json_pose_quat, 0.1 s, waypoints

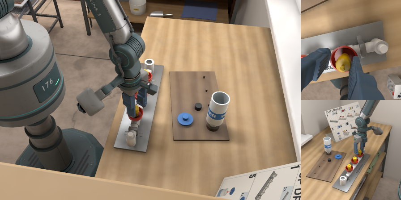R 517 -44 95, 1 0 -100, -33 -94 0, 37. Base. Camera 763 -561 795, -22 62 -75, 94 33 0
{"arm": {"position": [0.517, -0.044, 0.095], "rotation": [0.002, 0.986, -0.170, 0.003], "gripper": 0.037}, "base": [0.000, 0.000, 0.000]}

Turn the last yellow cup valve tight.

{"arm": {"position": [0.517, -0.044, 0.094], "rotation": [0.002, 0.985, -0.174, 0.002]}, "base": [0.001, 0.000, 0.000]}
